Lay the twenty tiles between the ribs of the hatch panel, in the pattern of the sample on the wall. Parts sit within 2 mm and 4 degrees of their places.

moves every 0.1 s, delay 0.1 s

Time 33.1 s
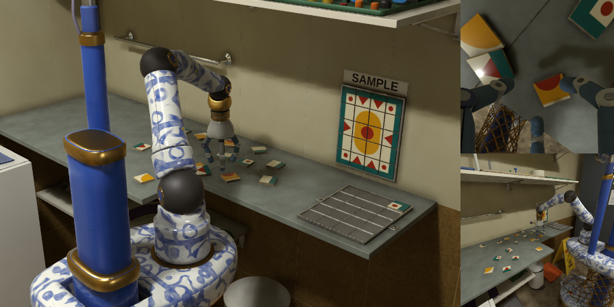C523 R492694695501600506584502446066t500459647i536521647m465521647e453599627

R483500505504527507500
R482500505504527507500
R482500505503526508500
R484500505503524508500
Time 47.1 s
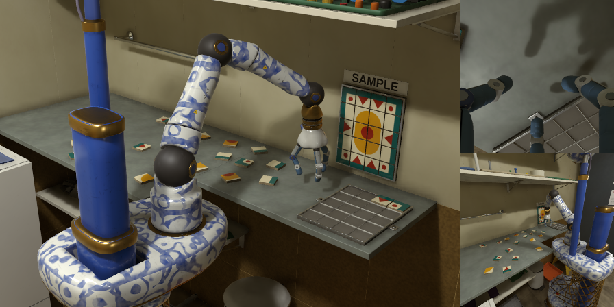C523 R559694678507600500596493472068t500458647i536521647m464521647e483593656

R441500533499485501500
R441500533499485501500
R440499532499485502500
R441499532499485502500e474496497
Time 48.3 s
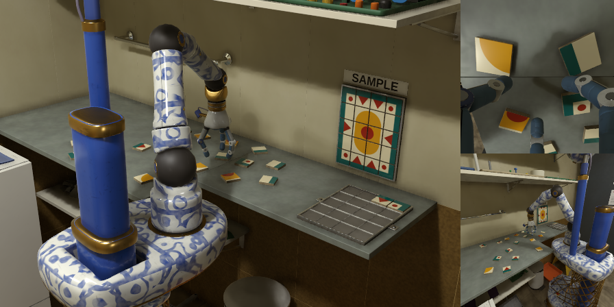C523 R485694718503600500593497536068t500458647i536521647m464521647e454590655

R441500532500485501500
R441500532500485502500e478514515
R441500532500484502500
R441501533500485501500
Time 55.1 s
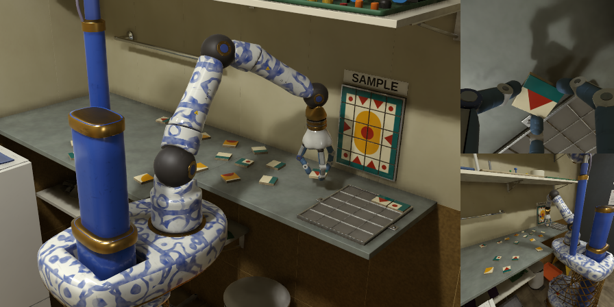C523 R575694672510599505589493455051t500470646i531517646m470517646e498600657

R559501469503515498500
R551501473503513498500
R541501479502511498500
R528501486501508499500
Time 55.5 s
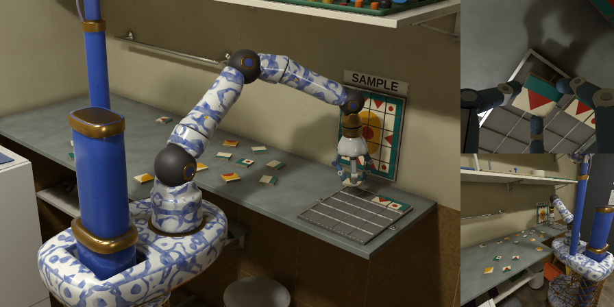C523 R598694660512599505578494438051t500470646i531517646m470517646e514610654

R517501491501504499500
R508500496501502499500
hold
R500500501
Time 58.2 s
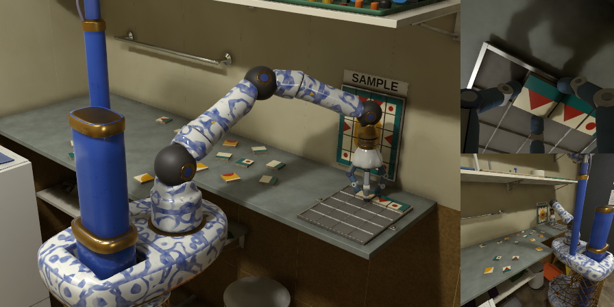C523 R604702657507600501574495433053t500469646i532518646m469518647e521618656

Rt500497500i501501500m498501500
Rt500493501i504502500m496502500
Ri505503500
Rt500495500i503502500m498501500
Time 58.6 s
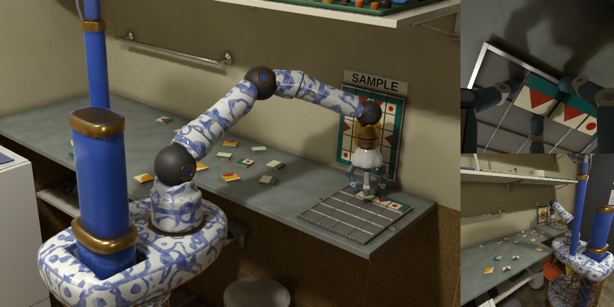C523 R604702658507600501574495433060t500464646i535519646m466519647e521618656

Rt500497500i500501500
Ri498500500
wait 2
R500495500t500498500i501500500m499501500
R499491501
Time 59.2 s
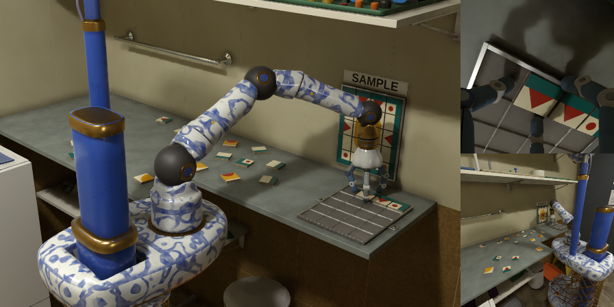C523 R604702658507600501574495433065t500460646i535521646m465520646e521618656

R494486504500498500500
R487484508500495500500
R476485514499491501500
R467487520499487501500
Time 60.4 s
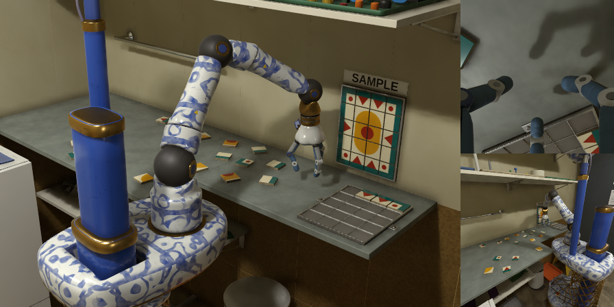C523 R558694685506600500599494489067t500458646i536521646m464521646e484595658

R445499534499477501500
R444500534499478501500
R444500535499478502500
R444500535499478502500
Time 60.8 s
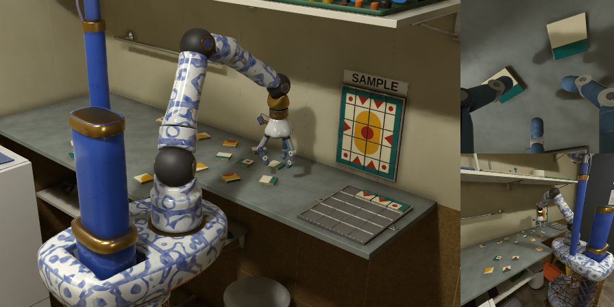C523 R534694699505600501598495521067t500458646i536521646m464521646e474591656

R444500535499478502500
R444500534499478501500
R445500534499478501500
R444500534500478502500e481504508
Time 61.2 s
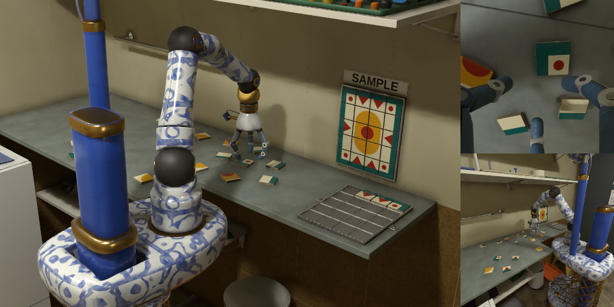C523 R511694714503600500586497551067t500458646i536521646m464521646e466591657

R444500534500478502500
R444500534500478501500
R445500534500478501500
R445500534500478501500
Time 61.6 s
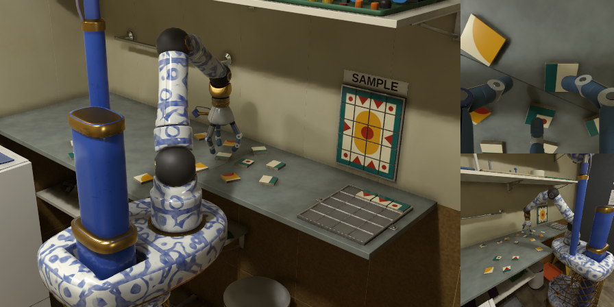C523 R487694728502600500565498576067t500458646i536521646m464521646e458594662

R444501535500478502500
R446502533500478502500
R453504529500481501500
R463504523500485501500
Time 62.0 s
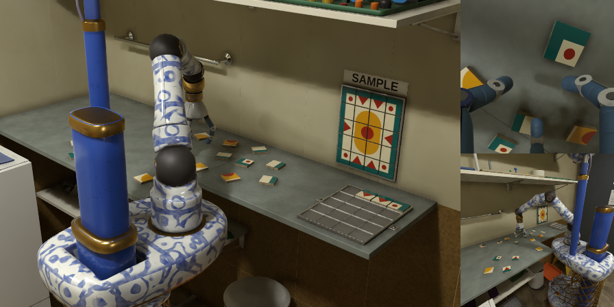C523 R465694742501600500538500592067t500458646i536521646m464521646e452601669

R474503516501490501500
R484502510501493501500
R492501504
hold
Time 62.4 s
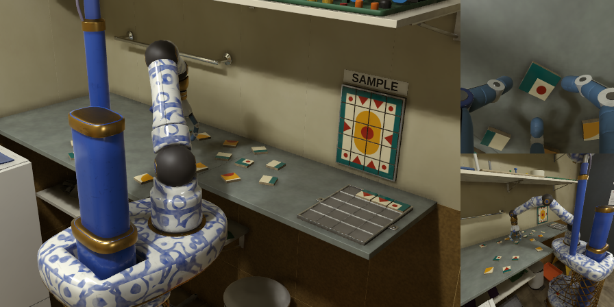C523 R455696748500600500525500597067t500458646i536521646m464521646e450605672

hold
hold
hold
hold
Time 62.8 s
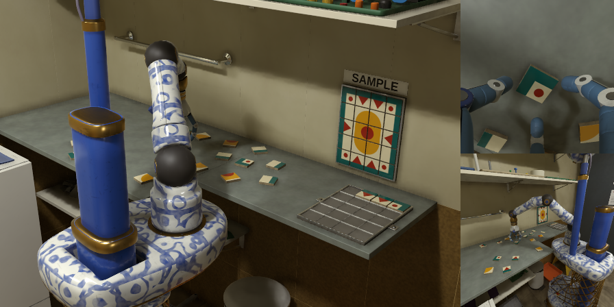C523 R454696748500600500525500597067t500458646i536521646m464521646e450605672

R501500500
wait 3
R500508498
R501516497
R501519498e496506504
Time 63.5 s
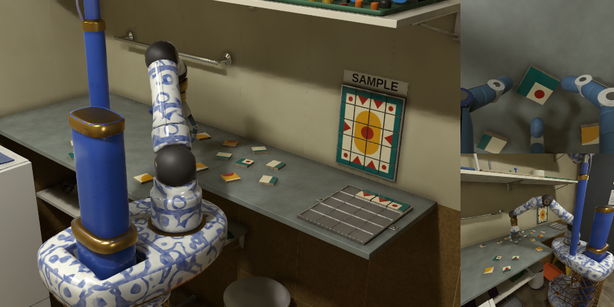C523 R455699747500600500525500597067t500458646i536521646m464521646e450605673

R500516499
R499513500
R500508500
R501504500
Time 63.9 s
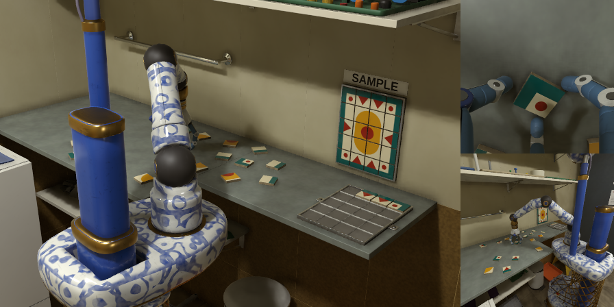C523 R455704747500600500525500597067t500458646i536520646m464521646e449607674

hold
hold
Rt500502500i498499500m502499500
Rt500508500i493497500m507496500
Rt500512500i490495500m510494500
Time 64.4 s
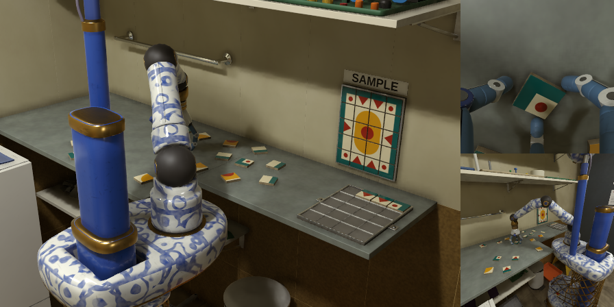C523 R455704747500600501525500597064t500461646i536520646m465520646e449607674

Rt500512500m510494500
Rt500512500m507496500
Rt500500499i497499499m504499498
Rt500502498i492496498m508496497
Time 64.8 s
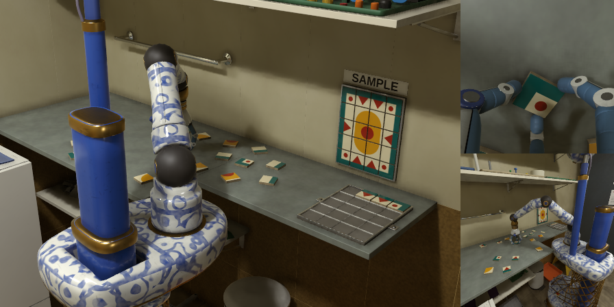C523 R455704747500600501525499597052t500471647i532518647m469517647e449607674

Rt500503498i489494497m511494496
Rt500505498
Rm510496497
hold
Ri490495498
Rt500504499
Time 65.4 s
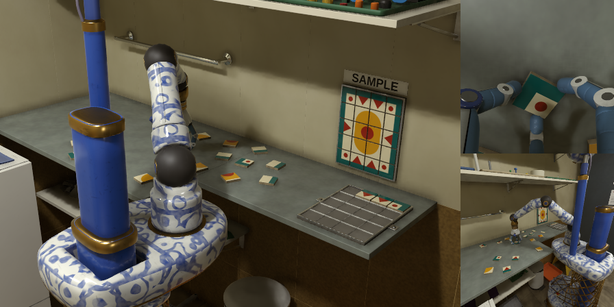C523 R455704748500600501525499597051t500470646i532518646m470516646e449607674

R500500499
R500496499
R501490499
R506482496500503500500
R513479492499506500500
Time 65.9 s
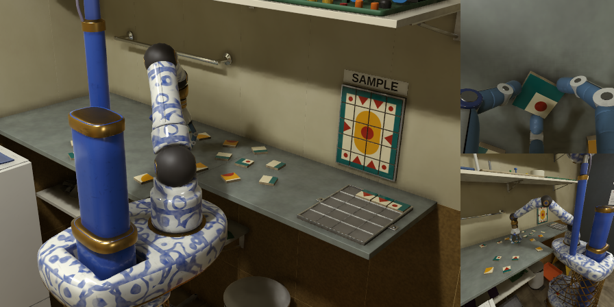C523 R456701747500600500527500596051t500470646i532517646m470516646e450605672

R524480486499510500500i489496497m510497498
R534483481499514500500
R545489474499519500500
R553495469498522499500
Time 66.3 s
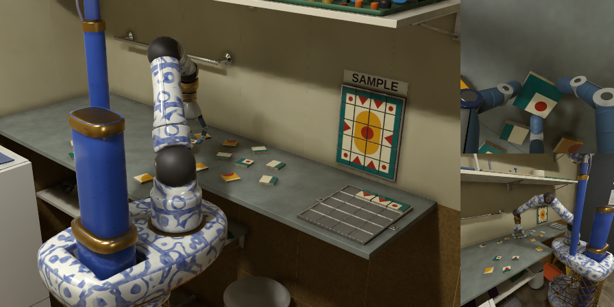C523 R469694739499600499545501589051t500470646i532517646m470516646e455599667

R557498467498524499500
R557499466498524499500
R557499466498524499500e514493492
R557499467498524499500e514495494
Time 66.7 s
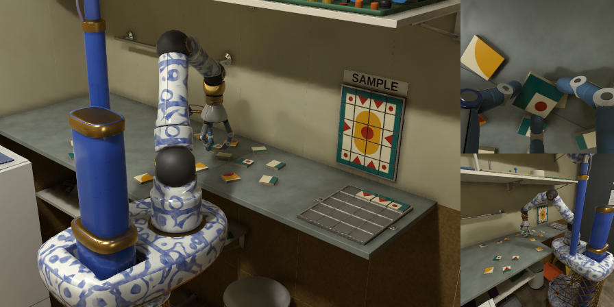C523 R493694725500600497573502569051t500470646i532517646m470516646e462594662

R557499467498524499500e516497496
R557500466499524499500e518499497
R557500466498524499500
R557499467498524498500
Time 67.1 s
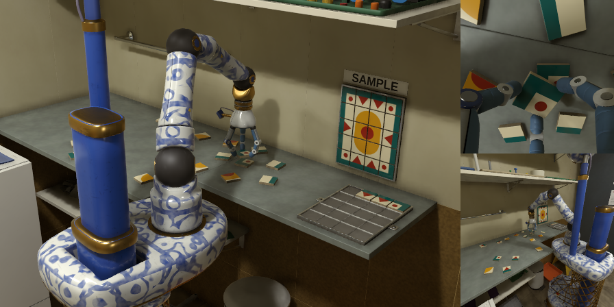C523 R516694711499600496592503540051t500470646i532517646m470516646e469594660

R557499467498523498500i489497497m511497497
R557500467498523498500
R557500467498524498500t500504499
R557500467499524498500
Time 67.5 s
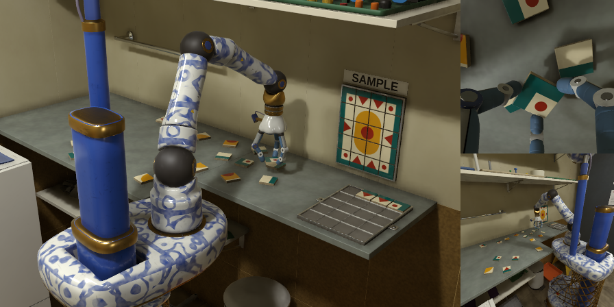C523 R540694698499600493600502507051t500470646i531517646m470517646e480597662

R557500466499524498500i488497497
R557500466498524497500e530517508
R557500466498524497500e532520507
R556500467498524497500i489496497e536522504
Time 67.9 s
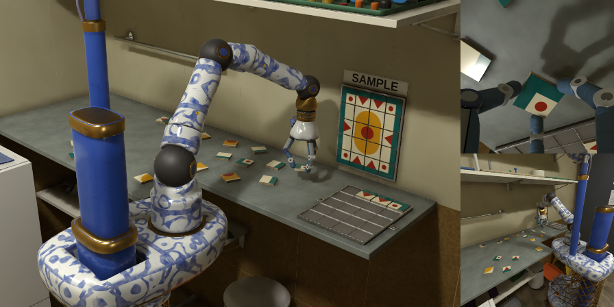C523 R564694684498600492596499472051t500470646i531518646m470517646e493603665

R557500467499524497500e540524500
R556501468499523497500t500503499
R548502471499520497500
R539502477499516498500
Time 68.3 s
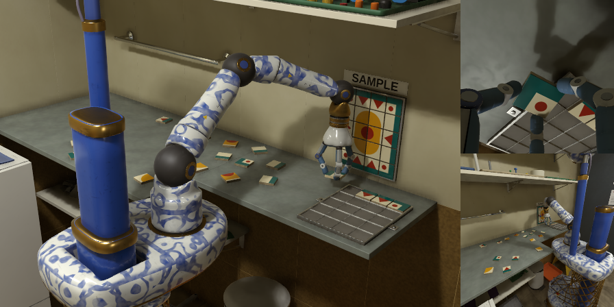C523 R587694671498599490582496442051t500470646i531518646m470517646e510614664

R526501485499511498500
R517502490500507498500
R508501495
hold
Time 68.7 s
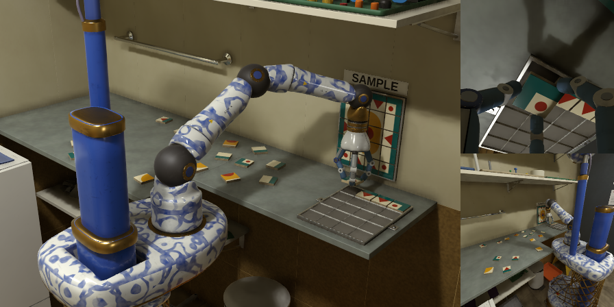C523 R595695666498599490574494433051t500470646i531517646m470517646e516619661

Ri488496497m512498497
hold
Ri488497497
Ri489497497m511497497
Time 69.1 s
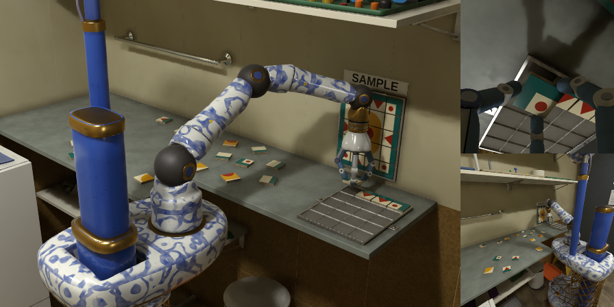C523 R595695666499599490574494433051t500470646i531517646m470517646e516618661

R499503500501500499500
R498509500504500497500
R497513500505500497500i488497497
R498512500
R500511501
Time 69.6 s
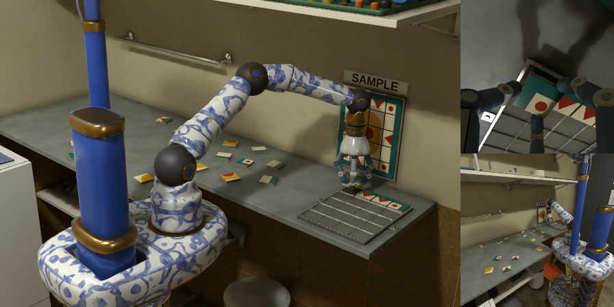C523 R594699666502600495574495433051t500470646i531518646m470517646e515617661

R500508501
R500505502
R500501503
R500500503
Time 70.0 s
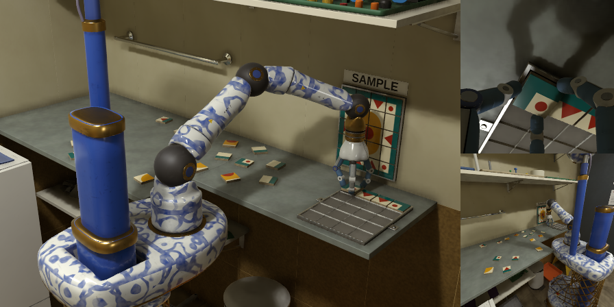C523 R594702667502600495574495433051t500470646i531518646m470517646e515618662

R500500501502500500500i488496496m511498497
R500500501503500500500t500501500i494498499m506499499
Rt500499500i501500500m501500500
Rm500499500
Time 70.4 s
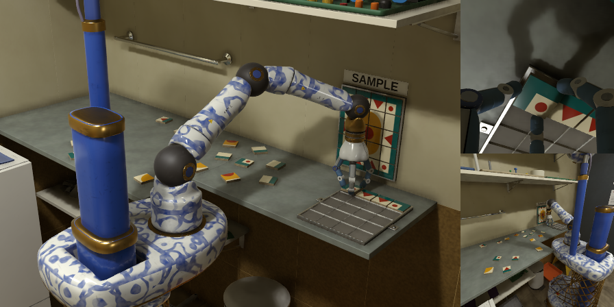C523 R594702667502600497574497433051t500470646i531518646m469518647e515617661

Rt500498500i502501500m500500499
Rt500497500i502501500m500501500
Rt500496500i503502500m499501500
Rt500493500i504502500m497503500
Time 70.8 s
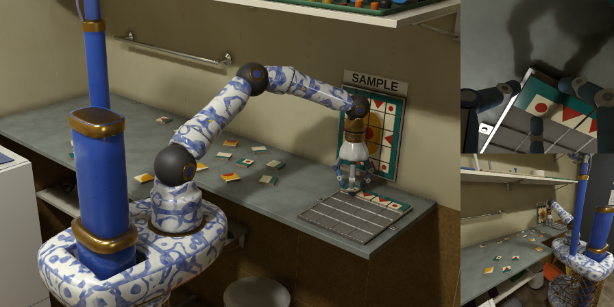C523 R594702667502600497574497433056t500468646i533519646m467518647e515617661

Rt500493500i502501500
Rt500495501
Rm500500499
Rm501499500
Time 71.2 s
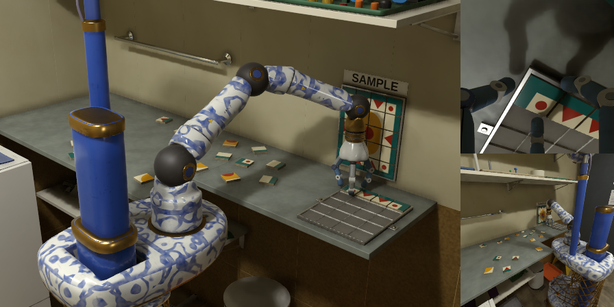C523 R594702667502600497574497433065t500460647i535520646m465520647e515617661

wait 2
R500496500t500498500i501501500m499501500
R499491500500499500500
R496487503500497500500
R492485507500493500500
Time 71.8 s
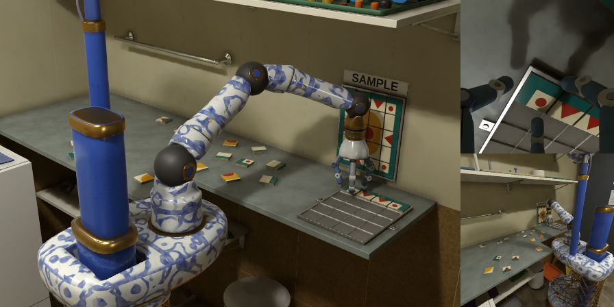C523 R594699668502600497575497434067t500458647i536521646m464521647e514616661

R486485513500487500500
R480488518500482501500
R473492523500477502500
R468496528500473502500e477487507
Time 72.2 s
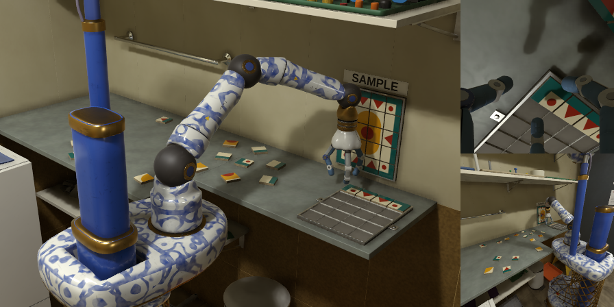C523 R586694675502600498589497455067t500458647i536521646m464521647e508610661

R466499530500471501500
R465500531500470501500
R466499529500470502500
R466499529500470502500
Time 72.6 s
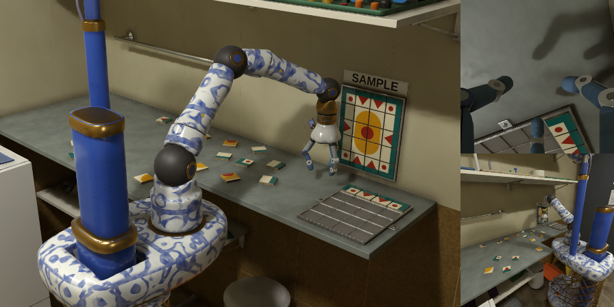C523 R571694687502600499600498496067t500458647i536521646m464521647e498604663

R466500530500470502500
R466500531500470501500
R466500530500471501500
R466500529500471501500
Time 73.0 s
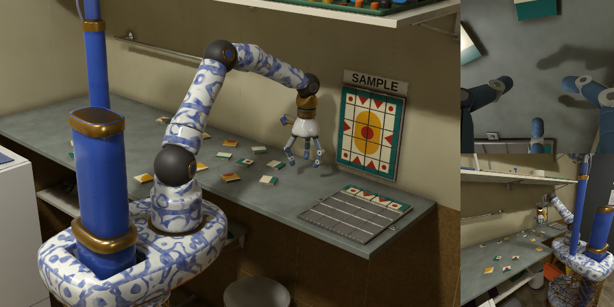C523 R557694700502600499592499538067t500458647i536521646m464521647e491601663

R466500530500470502500
R467501529500471502500
R472503525500475501500
R477504520501480501500
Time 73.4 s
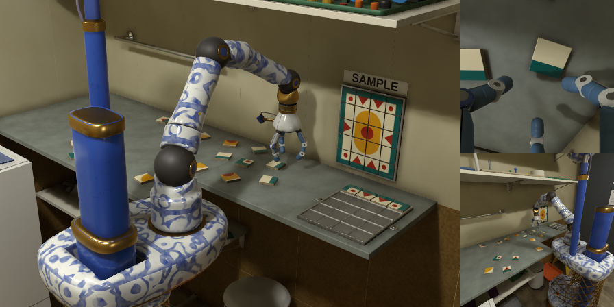C523 R544694711501600499570500572067t500458647i536521646m464521647e486600664

R484503514501486501500
R490502509501491500500
R495501505500496500500
hold
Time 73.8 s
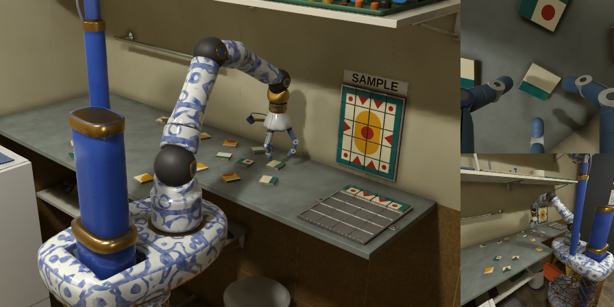C523 R539695716501600500558500581067t500458647i536521646m464521647e485600664

hold
hold
R500508499e499503504
R500517499e500506507
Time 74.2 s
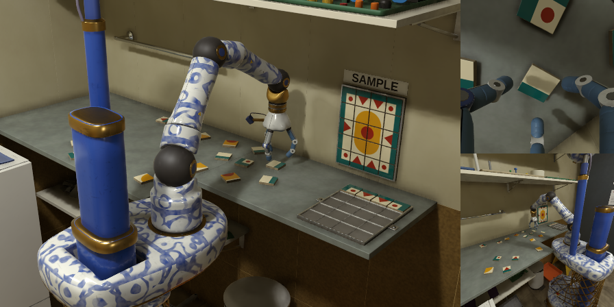C523 R539696716500600500558500581067t500458647i536521646m464521647e485600665

R500520500
R500517500
R500513499
R500509499
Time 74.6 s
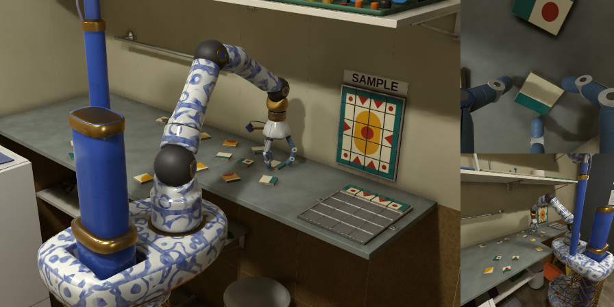C523 R539704716500600500558500581067t500458647i536521646m464521647e486603668

hold
R500502500
hold
Rt500503500i499499501m502498500
Rt500509500i494496501m507496500
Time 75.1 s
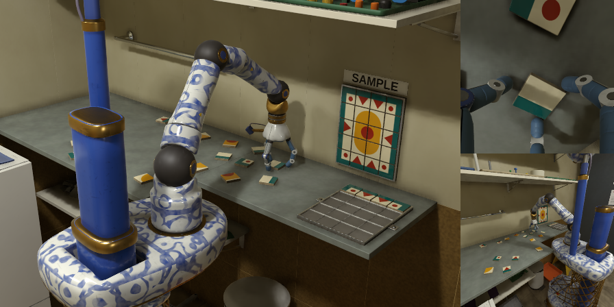C523 R539705716500600500558500581067t500459647i536521646m464521646e486603668

Rt500512500i490494501m510494500
Rt500512500m510494500
Rt500511500i489494500m510494500
Rt500502499i497498499m503499499
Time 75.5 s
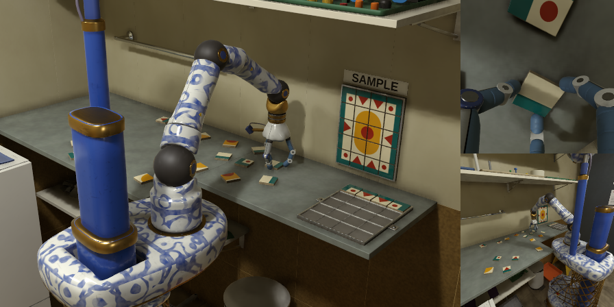C523 R539704716500600501558499581052t500470648i534520648m471517647e486603667

R500503498499500500500t500504497i492495497m506497497
Rt500506497i488493496m510495496
hold
Rt500506498
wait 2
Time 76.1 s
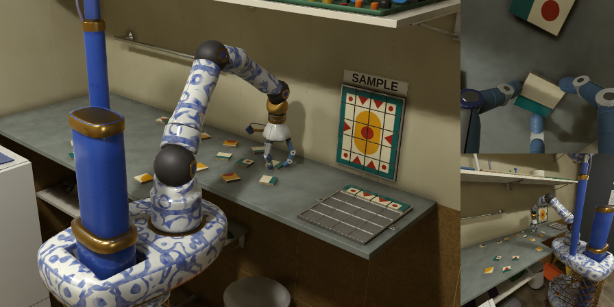C523 R539705716500600501558499581051t500471646i534519646m472516646e486603667

R500496499
R501490498
R505482495
R510479489499501499500
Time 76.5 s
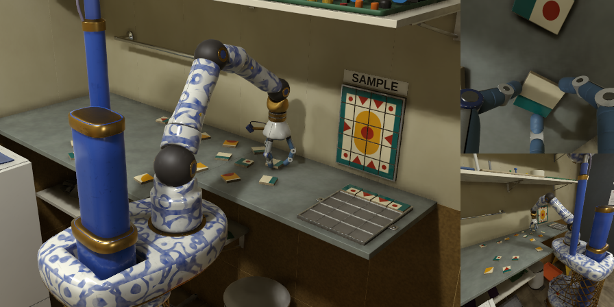C523 R539701715500600500558500581051t500470646i533519646m472516646e486601666

R518480481
R525483473499501499500
R533489463499501499500
R538495456499502499500
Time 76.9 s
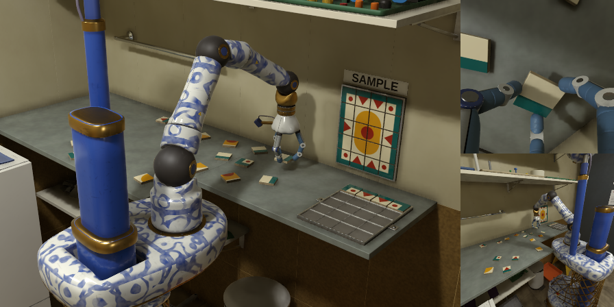C523 R549694704502600499560499580051t500470646i533519646m472516646e489598660

R541499453499502498500i488495497m511497497
R543499453499502498500e517501489
R542499453499501498500e519503490
R542500453499501498500e521504490
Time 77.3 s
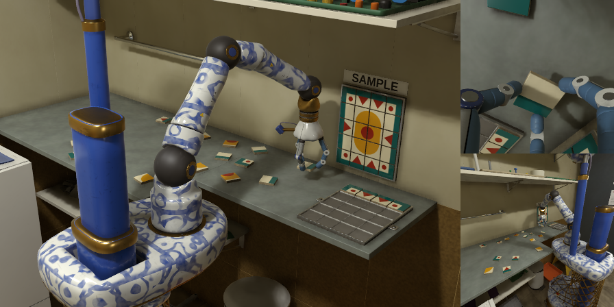C523 R567694685504600498562499579051t500471646i533519646m472517646e497598655

R542500453499502498500
R541500453499502498500
R541500453499502497500
R542500453499502497500
